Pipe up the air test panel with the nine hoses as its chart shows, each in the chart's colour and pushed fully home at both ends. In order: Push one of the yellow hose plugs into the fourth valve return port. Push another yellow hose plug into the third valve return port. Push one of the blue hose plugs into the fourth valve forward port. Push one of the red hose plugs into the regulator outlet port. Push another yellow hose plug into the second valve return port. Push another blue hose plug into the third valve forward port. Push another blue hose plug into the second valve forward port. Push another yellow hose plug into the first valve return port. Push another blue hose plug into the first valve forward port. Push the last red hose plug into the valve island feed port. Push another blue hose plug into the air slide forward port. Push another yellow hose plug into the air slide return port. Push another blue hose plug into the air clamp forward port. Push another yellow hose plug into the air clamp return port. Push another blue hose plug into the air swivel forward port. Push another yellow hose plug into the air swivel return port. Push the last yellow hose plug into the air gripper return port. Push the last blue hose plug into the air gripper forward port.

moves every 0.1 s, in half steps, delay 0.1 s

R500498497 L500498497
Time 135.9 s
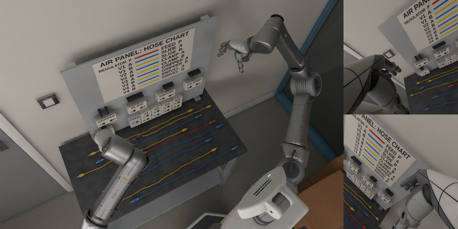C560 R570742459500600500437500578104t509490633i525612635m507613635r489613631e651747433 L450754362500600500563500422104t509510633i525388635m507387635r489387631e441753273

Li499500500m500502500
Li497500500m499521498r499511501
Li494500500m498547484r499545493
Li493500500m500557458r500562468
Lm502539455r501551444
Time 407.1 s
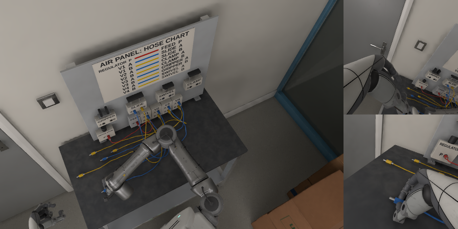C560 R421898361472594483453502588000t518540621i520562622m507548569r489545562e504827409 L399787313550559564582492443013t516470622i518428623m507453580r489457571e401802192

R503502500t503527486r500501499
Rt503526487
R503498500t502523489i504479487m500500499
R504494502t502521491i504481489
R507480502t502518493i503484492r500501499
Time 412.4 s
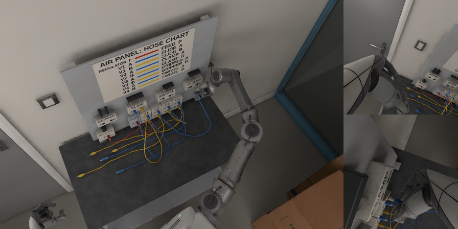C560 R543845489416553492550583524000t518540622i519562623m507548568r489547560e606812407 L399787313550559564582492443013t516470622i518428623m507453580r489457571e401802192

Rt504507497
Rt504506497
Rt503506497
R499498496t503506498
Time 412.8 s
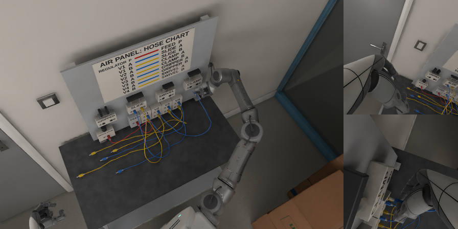C560 R542845489416554492551583524000t518540622i519562623m507548568r489547560e606812407 L399787313550559564582492443013t516470622i518428623m507453580r489457571e401802192

Rt503507498
R499498496t503507498
Rt503507498
Rt503507497
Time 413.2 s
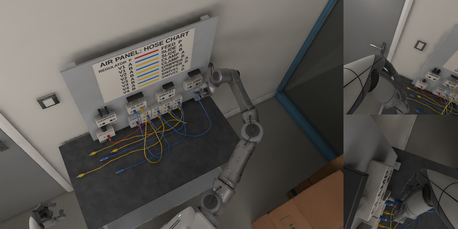C560 R542845489416554492551583524000t518540622i519562623m507548568r489547560e606812407 L399787313550559564582492443013t516470622i518428623m507453580r489457571e401802192

Rt503507497
R500498500t503507497
R497498505503498500500t503506498
R495498509t503506498
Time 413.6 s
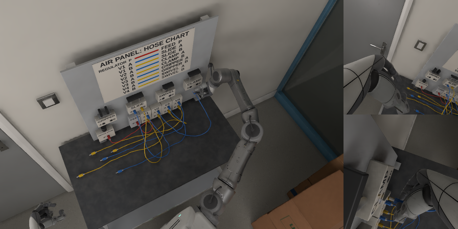C560 R542846489416554492551583524000t518540622i519562623m507548568r489547560e606812407 L399787313550559564582492443013t516470622i518428623m507453580r489457571e401802192

R493496511503498500500t503506497
R492496512t503507497
R492498512501500502500t503507498
R493498511t503507498
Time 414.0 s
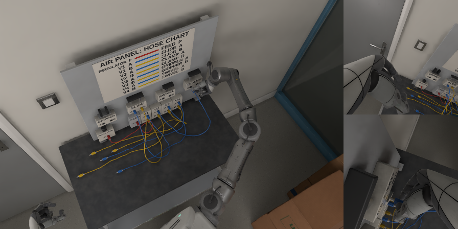C560 R541845492416554492550583526000t518539622i519562623m507548568r489547560e603812409 L399787313550559564582492443013t516470622i518428623m507453580r489457571e401802192

R495498507t503507498
R497496502t503507497
Rt503508497i501492497
R498498501t504510496i502490495
